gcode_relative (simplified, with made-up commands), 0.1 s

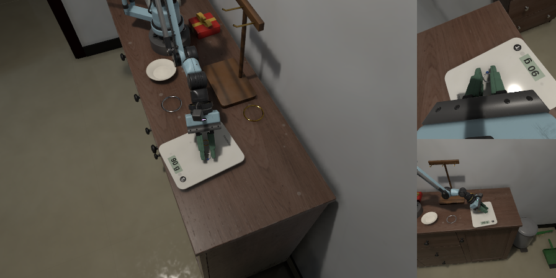R 428 353 36, 58 38 -72, 55 -84 0, 20. Camera 855 573 853, -49 -25 -84, -41 91 -3

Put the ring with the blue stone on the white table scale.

G91 G1 X0.0 Y0.0 Z0.0 A0.0 B0.0 C0.0 S36.0
